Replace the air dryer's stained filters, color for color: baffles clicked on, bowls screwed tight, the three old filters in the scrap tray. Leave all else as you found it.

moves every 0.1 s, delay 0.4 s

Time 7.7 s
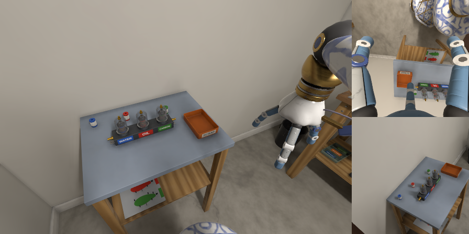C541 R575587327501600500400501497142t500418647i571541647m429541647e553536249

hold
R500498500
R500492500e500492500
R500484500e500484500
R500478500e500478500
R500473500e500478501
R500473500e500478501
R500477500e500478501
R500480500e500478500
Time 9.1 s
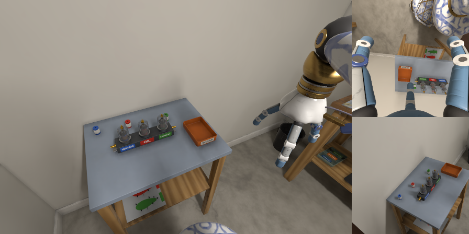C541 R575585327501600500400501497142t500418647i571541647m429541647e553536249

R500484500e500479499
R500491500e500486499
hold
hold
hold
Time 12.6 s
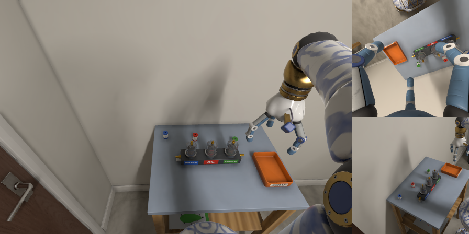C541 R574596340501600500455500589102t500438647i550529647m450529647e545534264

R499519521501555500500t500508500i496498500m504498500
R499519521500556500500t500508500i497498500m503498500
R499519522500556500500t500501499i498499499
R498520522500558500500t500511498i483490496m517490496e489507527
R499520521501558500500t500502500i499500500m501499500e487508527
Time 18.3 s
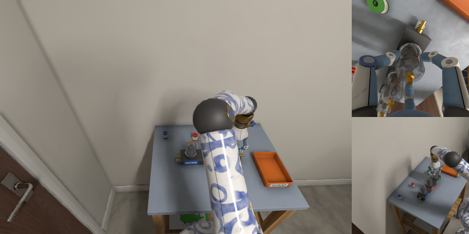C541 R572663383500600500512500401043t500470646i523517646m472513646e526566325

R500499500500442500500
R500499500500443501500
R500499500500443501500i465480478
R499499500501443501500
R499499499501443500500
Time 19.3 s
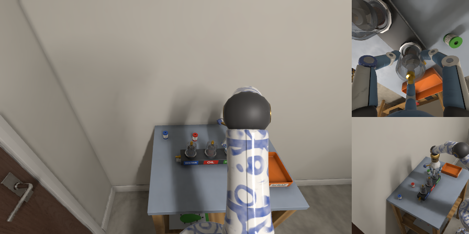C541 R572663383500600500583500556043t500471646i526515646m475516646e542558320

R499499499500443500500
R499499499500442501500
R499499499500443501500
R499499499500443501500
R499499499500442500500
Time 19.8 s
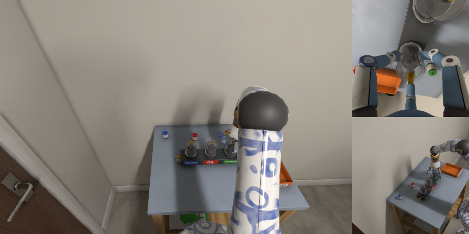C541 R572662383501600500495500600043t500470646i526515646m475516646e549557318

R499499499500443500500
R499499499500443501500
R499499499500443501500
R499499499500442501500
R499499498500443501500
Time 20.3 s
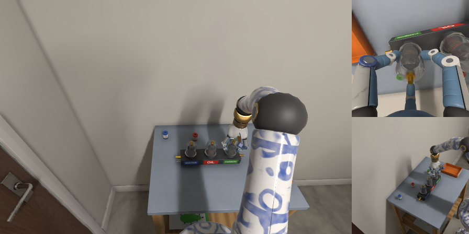C541 R572662383501600500411501547043t500470646i526515646m475516646e557556316

R499499498500443501500i466481479m534480479
R499499498501443500500
R499499498501443500500
R499499498500444501500
R499500498499451501500
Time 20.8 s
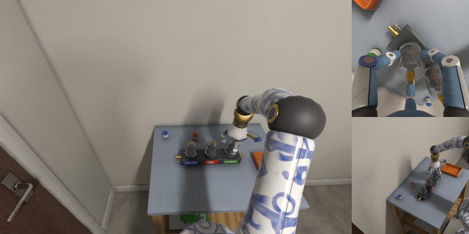C541 R572662383500600500414500449043t500470646i526515646m475515646e564557314

R499500498500462501500e519507496
R499499498500479500500
hold
R499500498499499500500
hold
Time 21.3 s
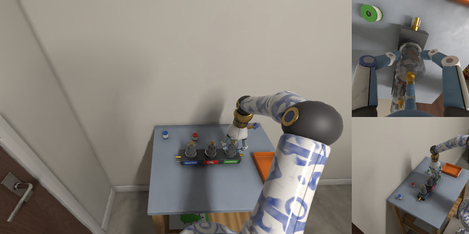C541 R572662383500600500487500401043t500470646i526515646m475516646e573560312

R500499499500500500500
hold
hold
hold
R500500500500500500500
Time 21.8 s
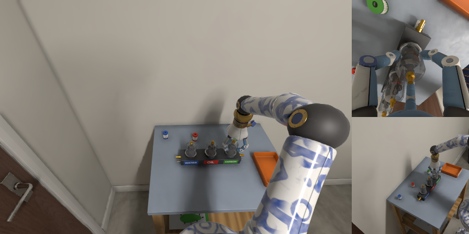C541 R572662383500600500494500400043t500470646i526515646m475516646e574560312

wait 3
R500499499t500528487i467482480m532479480
R499499499500501500500t500514495i483490493m517489493
R499500498499503501500t500500499i500500501m501500500e504502499
Rt500499500i500501500m499501500e507503499
Rt500499500i500502500
R500500499500501500500i500502500m498501500e505502499
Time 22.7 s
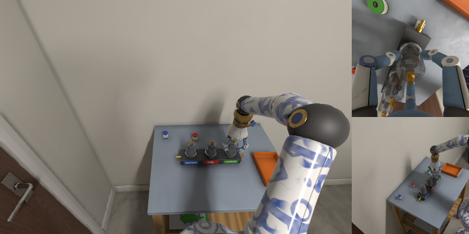C541 R572662383501600501494501400044t500470646i526515646m475516646e574560312

Rt500499500i502502500m497502500e506503498
R500500500500502500500t500494500i506504500m494503500
R500500500500506500500t500493500e504502499
R500500500500517500500t500495500i504502500m496501500
R500500500500529500500t500499500
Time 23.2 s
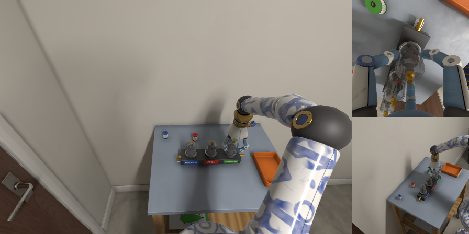C541 R572662383500600500491500400050t500466646i528517647m472517646e577561311

R499499500500542500500t500501500
R499499500499552500500
R500499500499556499500
R501500500499557499500
R500500500500558500500
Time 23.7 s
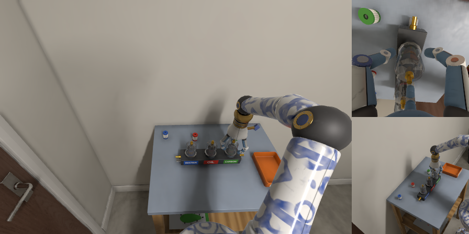C541 R572662383500600500453500412062t500460646i534520647m467519646e575560311

R500500500500558500500
R500500500499557499500
R500500500499557499500
R500499500500558500500
R500499500500557500500
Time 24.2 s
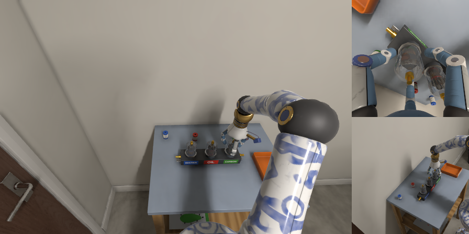C541 R572662383500600500400500495062t500461646i534520647m467519646e567558313

R500500500499557500500
R500500500499557500500
R500500500500557499500
R500500500500557499500
R500500500499558500500
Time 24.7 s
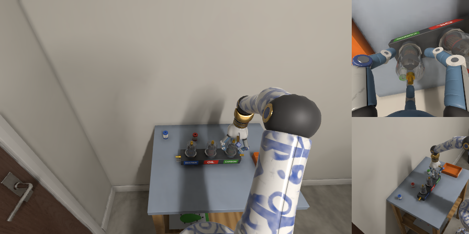C541 R572662383500600500445500584062t500461646i534520647m467519646e559556315

R500499500499557500500
R500499500500557500500
R500500500500557499500
R500500500500557500500
R500500500500558500500
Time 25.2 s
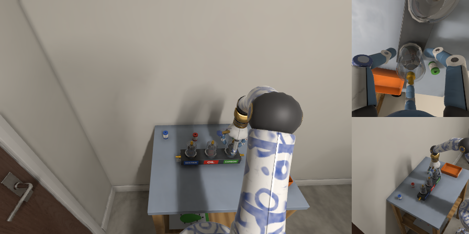C541 R572662383500600500544501590062t500461646i534520647m467519646e551556317

R500500500500557500500
R500500500499558500500
R500500500499557500500
R500500500499557499500
R500500500500558499500
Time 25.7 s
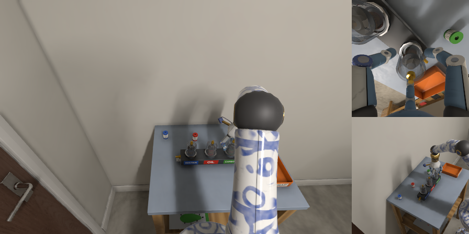C541 R572662383500600500600500507062t500461646i534520647m467519646e544557319

R500499500500557500500
R500500500500557500500
R501500500499555500500
R500500500499548500500
R500500500500538500500
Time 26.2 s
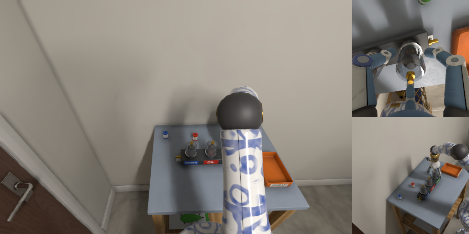C541 R572662383500600500557500418062t500461646i534520647m467519646e536560321

R500500500500522500500
hold
hold
hold
R500500500500499499500t500504500i496497500m504498500
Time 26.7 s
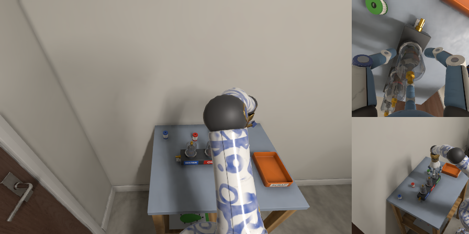C541 R572662383500600500485500401062t500461646i534520647m467519646e531562324

R500500500500498499500
R500500500500498500500t500504500i496497500m504498500
Rt500504500i496498500m504498500
R500499500500499500500t500504500i496498500m504498500
R500499500500499500500t500504500i496498500m504498500
R500500500500499500500t500504500i499499500m499500500
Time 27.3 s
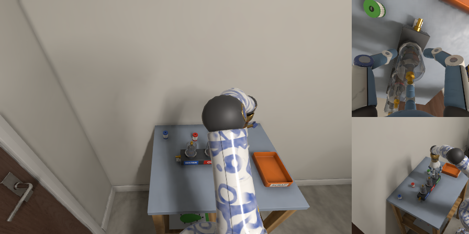C541 R572662383500600500486500401054t500464646i531517647m470517646e531563324

R500500500500499500500t500509498i488493496m512493496
R500500500500498500500t500518493i476486488m524486488
R500500499500495500500t500526488i467481480m534481480
R500499500500485500500i468482481m532481481
R499499500500472500500i469482482
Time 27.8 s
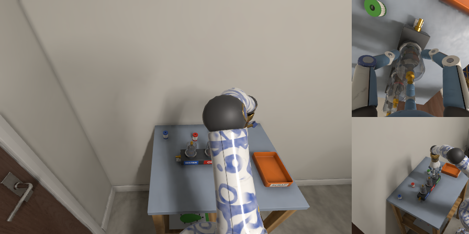C541 R572662383500600500488500401048t500468647i527516647m472516647e531563323

R500499499500458500500
R500499499500448500500
R500499499500443500500
R499499499501443501500
R499499499500443501500
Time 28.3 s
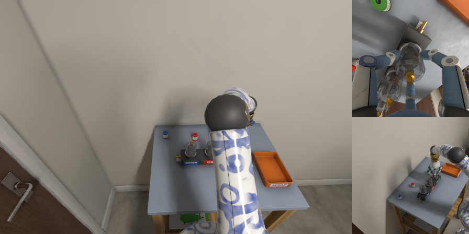C541 R572662383500600500517500401044t500470646i525515646m474515646e533561322

R500499499500442500500
R500499499500443500500
R500499499501443501500
R500499499500443501500
R500499499500443500500
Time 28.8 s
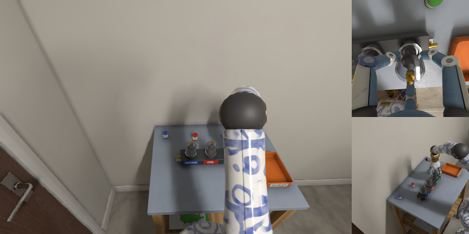C541 R572662383500600500592500462044t500470646i526515646m474515646e541558320

R500499499500443500500
R500499499501443501500
R500499499500444501500
R500499499500443501500
R500499499500442501500
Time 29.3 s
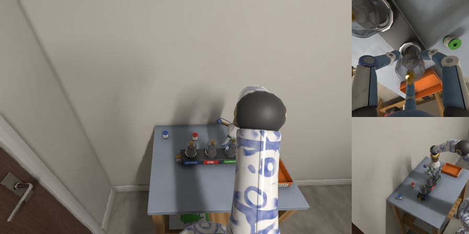C541 R572662383501600500580500560044t500470646i525515646m474516646e549557318

R500499499500442501500
R500499499500443500500
R500499500501443500500
R500499500500443501500
R500499500500443501500
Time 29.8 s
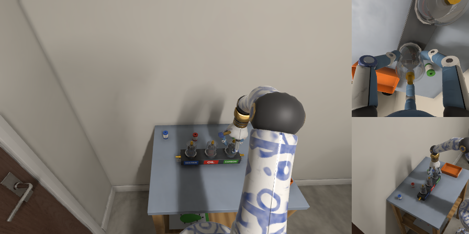C541 R572662383500600500490500599044t500470646i525515646m474515646e556556316

R500499500500444501500
R500499500501443500500
R500499500500442500500
R500499500500443500500
R500499500500443501500
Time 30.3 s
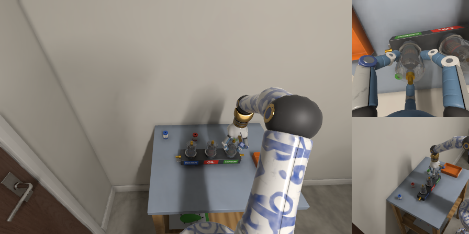C541 R572662383500600500410500543044t500470646i525515646m474515646e564557314

R500499500500443501500
R500499500500442501500
R500498500500445500500
R500498500500452500500
R500497500501462501500
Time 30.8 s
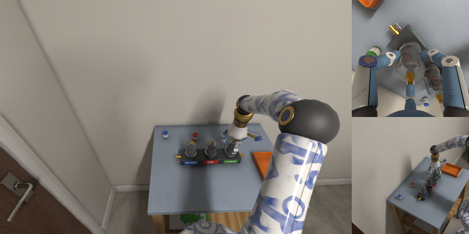C541 R572661383500600500417500445044t500470646i525515646m474515646e571559312

R500497500500478501500
R500499499500492500500
R499500500
hold
R500498500
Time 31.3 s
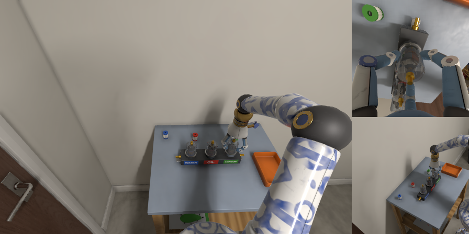C541 R573661384500600500485500401043t500470646i525515646m474515646e577561311

R500494500
R500488500
R500481500
R500474500
R500467500
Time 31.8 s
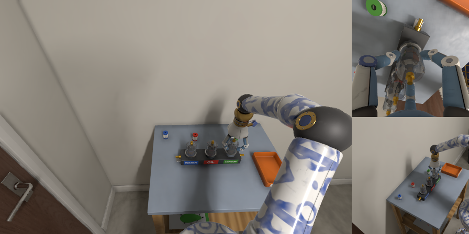C541 R572660383500600500488500401043t500470646i525515646m474515646e577561310

R500464497500501500500
R501469484500504500500
R501480469499508500500
R501497458499511500500
R501511455499512500500
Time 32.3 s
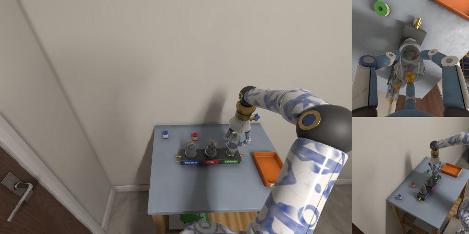C541 R572648384500600500488500401043t500470646i525515646m474515646e575556306

R501523457500513500500
R501531462500514500500
R501539471499515500500
R501544480499515501500
R501544488499514500500
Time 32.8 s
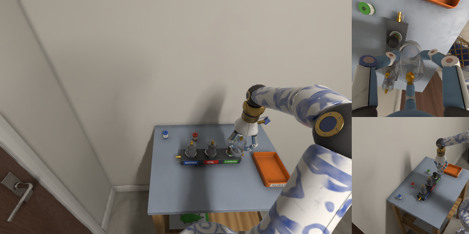C541 R573644366500600500471500404043t500470646i525515646m474515646e569545291

R500540493500512500500
R500530497500511500500
R500521498500510500500
R500512499500506499500
R500506500500502499500
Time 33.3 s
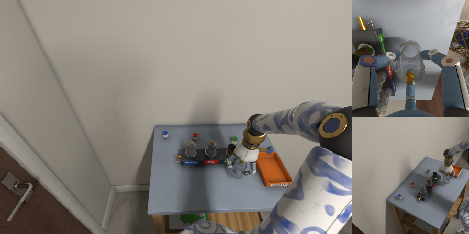C541 R573666354500600500448500415043t500470646i525515646m474515646e572548295

hold
hold
R500500500500499500500t500513495i483490493m517490493
R500500500500498500500t500499500i499500500m501500500
Ri501500500m499500500
